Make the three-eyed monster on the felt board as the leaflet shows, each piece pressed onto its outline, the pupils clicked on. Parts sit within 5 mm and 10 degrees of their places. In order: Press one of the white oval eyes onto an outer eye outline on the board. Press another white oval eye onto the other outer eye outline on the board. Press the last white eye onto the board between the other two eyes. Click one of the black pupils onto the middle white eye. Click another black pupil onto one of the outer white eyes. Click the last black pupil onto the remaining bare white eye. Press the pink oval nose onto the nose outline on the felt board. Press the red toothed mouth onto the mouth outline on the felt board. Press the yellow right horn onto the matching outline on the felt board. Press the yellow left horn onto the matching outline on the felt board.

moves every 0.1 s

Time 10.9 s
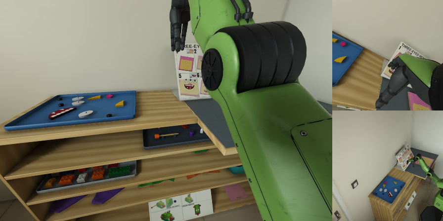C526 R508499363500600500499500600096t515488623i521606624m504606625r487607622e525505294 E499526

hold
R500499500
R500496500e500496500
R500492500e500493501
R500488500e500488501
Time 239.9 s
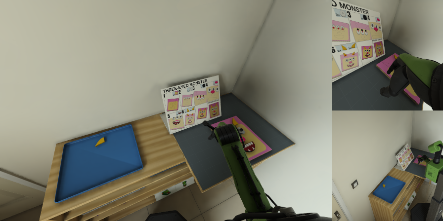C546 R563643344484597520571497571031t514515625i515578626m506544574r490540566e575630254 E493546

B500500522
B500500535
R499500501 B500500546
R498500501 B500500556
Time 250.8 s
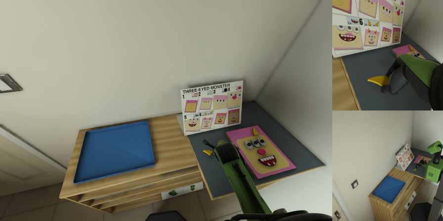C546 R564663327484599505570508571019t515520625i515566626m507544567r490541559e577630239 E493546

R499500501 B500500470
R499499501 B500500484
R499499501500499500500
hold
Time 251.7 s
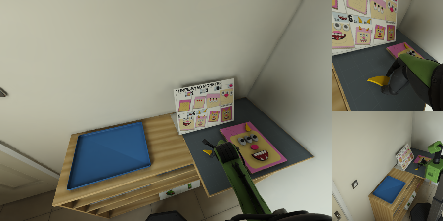C546 R565662328484599506571507570019t515520625i515566626m507544567r490541559e577630239 E493546

R520487522503509499500
R527483528504512498500
R534481531503514497500
R538482530503514497500
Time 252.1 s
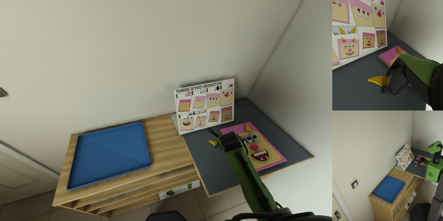C546 R575656339488599512581502559019t515520625i515566626m507544567r490541559e582628249 E493546

R541486529502513496500
R545492526502512496500
R548497523501510495500
R548501521500510496500
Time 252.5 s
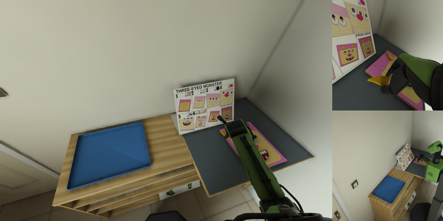C546 R593653350496599516590497544019t515520625i515566626m507544567r490541559e587622260 E493546

R547506518500509497500
R545509515500508497500
R537509510500506498500
R526507507500504499500
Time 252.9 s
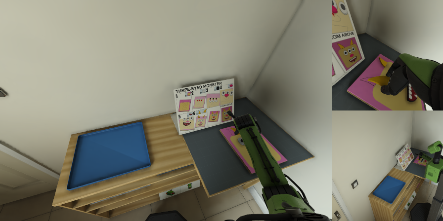C546 R611656357501599515594494533019t515520625i515566626m507544567r490541559e590618266 E493546

R513504503
hold
hold
R500499499
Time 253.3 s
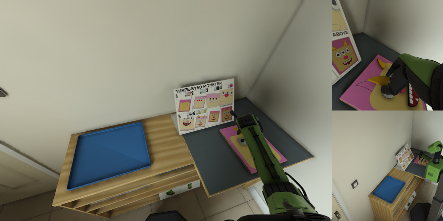C546 R614657358501599515595494532019t515520625i515566626m507544567r490541559e590617267 E493546

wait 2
R500500500
R501500499
hold
R500500500500500500500
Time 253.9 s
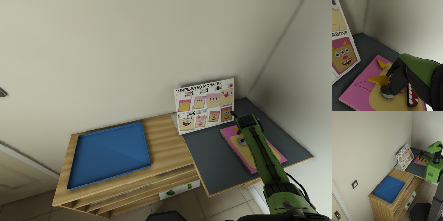C546 R614657358501599515595494532019t515520625i515566626m507544567r490541559e590617267 E493546

hold
hold
R498504505500499501500
R496509510500499503500
R493516515501498504500
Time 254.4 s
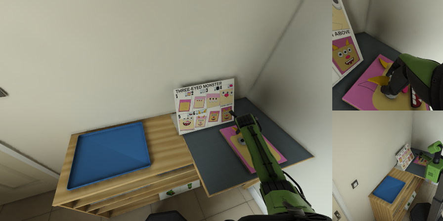C546 R613659360499599515594496533019t515520625i515566626m507544567r490541559e589617269 E493546

R492521516501498504500
R494522511501498504500
R498518504
R500514500501499501500
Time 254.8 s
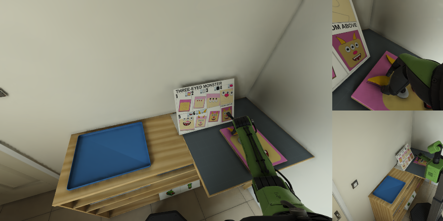C546 R611668364494598516594500535019t515520625i515566626m507544567r490541559e584618273 E493546

R500510499
R500506500
hold
R500502500500500500500
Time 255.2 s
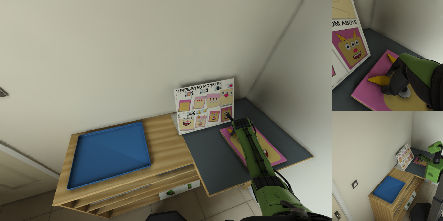C546 R611669364493598517593500536019t514521625i515566626m507544567r490541559e584619273 E493546

hold
Rt501505499i501495499m500500499
R501501499t500502500i500498500
R500500499t500499500i500501500m500500501
R499499499t500498500i500502500m500500501
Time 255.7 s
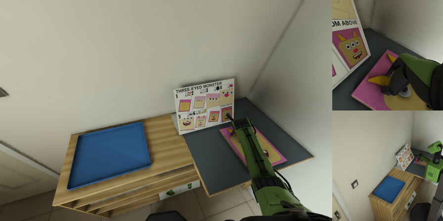C546 R611669364493598517593500536021t514520625i515567626m507544567r490541559e584619273 E493546

R497498498t500497500i500504500
R498495498t500496500i500504500
R499492500t501497500i500508500m500500502r500499503
R499491503t501501500i500506500r500499505
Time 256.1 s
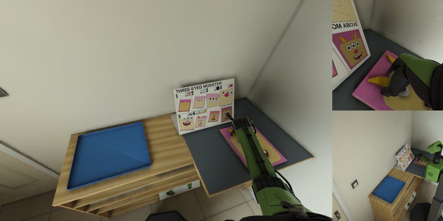C546 R610667364494598517593500536028t514516625i515574626m507544569r490541561e584619272 E493546

R498492506m500500505r500499505
R498495505m500500505
Rr500500502
Ri500499500
hold
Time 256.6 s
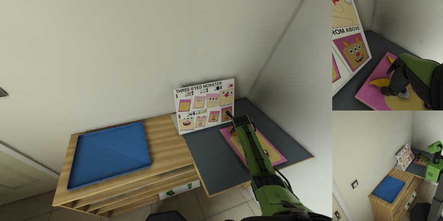C546 R610665365493598517593500536026t514518625i515575626m507544574r490540566e584618273 E493546

Rt500505500i500494500
Rt501513500i501486500
R499500501i501485500
Rt500512499i500492499
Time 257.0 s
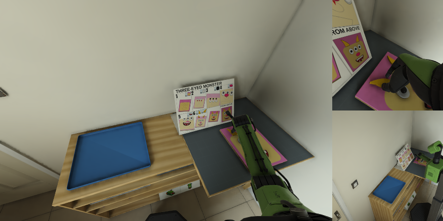C546 R609666366493598517593500536008t515530625i516562626m507544574r490540566e584618274 E493546

Rt500504499i500494499
Rt500504500
hold
Rt500503500
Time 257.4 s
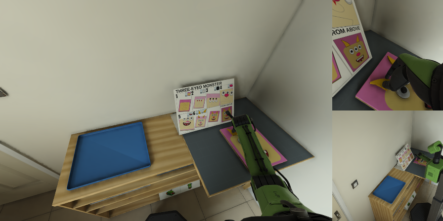C546 R609666366493598517593500536001t515534624i516558625m507544574r490540566e583618274 E493546

Rt500504498i501494498
Rt500501500i500499500
Rt500505499i501495499m500500499r500500499
Rt501510497i502491497m500500497r500500497
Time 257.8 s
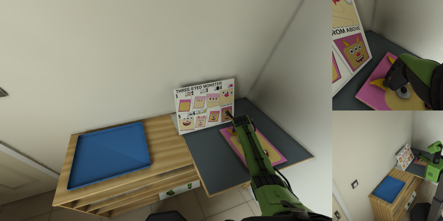C546 R609666366493598517593500536000t515539623i517553624m507544573r490540565e583618274 E493546

Rt500499501i500503501m499500500r500500501
Rr500500501
Rr500500502
Ri499502500m500500501
hold
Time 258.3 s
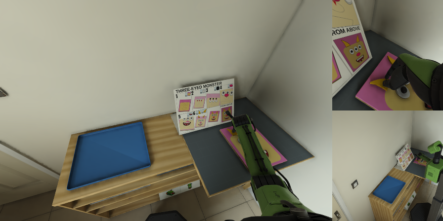C546 R609666366493598517593500536000t515536625i516557625m506544574r490540566e583618274 E493546

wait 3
R500501500
R500504500
R499507500500500501500
R500508499
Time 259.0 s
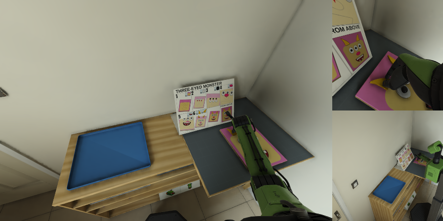C546 R609667366493598517593501536000t515536625i516557625m506544574r490540566e583619274 E493546

R501508499
R503511497
R504514497
R504514497t500499500
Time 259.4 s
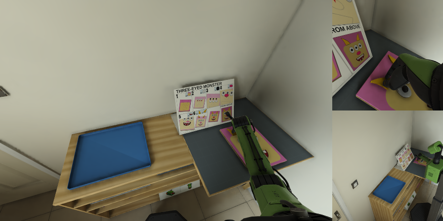C546 R610667367493598518593501536000t515537624i516557625m506544574r490540566e584619275 E493546

hold
hold
hold
R503504498t500493500i499506500
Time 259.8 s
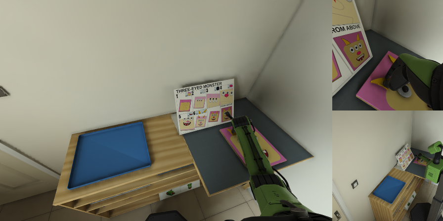C546 R610667367492598518593501536000t515537624i516557625m506544574r490540566e584619275 E493546

R501494499499500499500t501483500i499516500
R501484500499500498500t500471500i499528500
R500475498500501498500t500470499i500529499
R500467490501502496500t500477500i500523500
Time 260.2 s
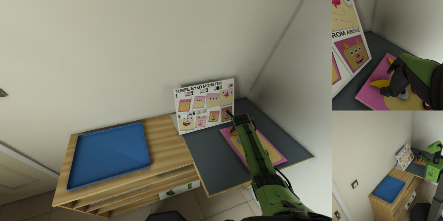C546 R609664365494598516593500536030t515516624i515578625m506544574r490540566e584618273 E493546

R501464480501502494500i500511500
R502467469501503493500t500496501
R503472459502503492500
R502475453502503491500
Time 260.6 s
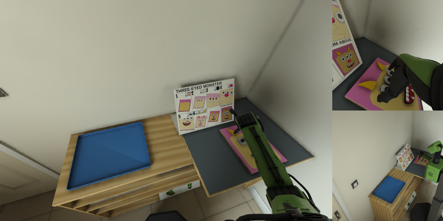C546 R611649354504598519594490532055t515499625i515594625m506544574r490540566e593616263 E493546

R501477451501503491500
R500478451500503491500
R499479452500503491500
R499480452500504491500
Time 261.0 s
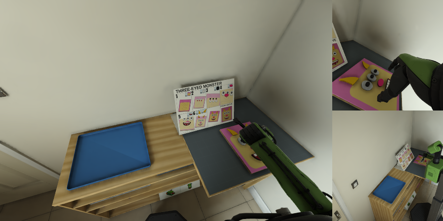C546 R611640336517596520593478528055t515500625i515594625m506544574r490540566e607607248 E493546

R499481455500504491500
R498485464500503493500
R498489475499502495500
R499495487499501497500
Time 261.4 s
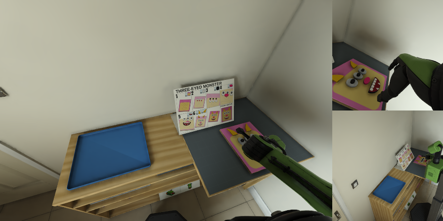C546 R611633319529594520591467524054t515500625i515594625m506544574r490540566e616595241 E493546

hold
hold
R500500499
R500500499
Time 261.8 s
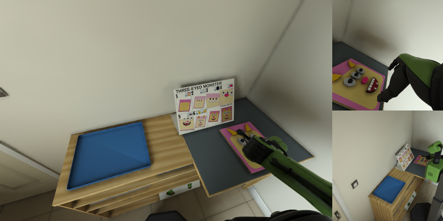C546 R611632318530593520591466524054t515500625i515594625m506544574r490540566e616593241 E493546

hold
hold
hold
hold
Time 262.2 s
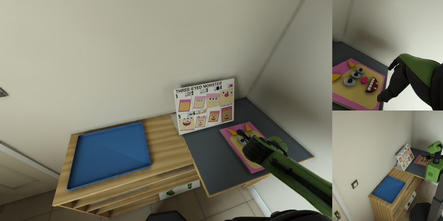C546 R611632317530593520591466524054t515500625i515594625m506544574r490540566e616593241 E493546

hold
hold
hold
hold
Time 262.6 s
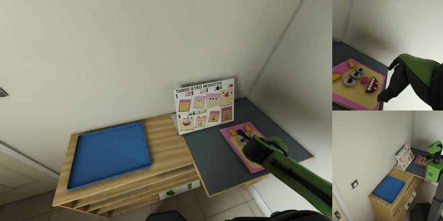C546 R611632317530593520591466524054t515500625i515594625m506544574r490540566e616593241 E493546

done
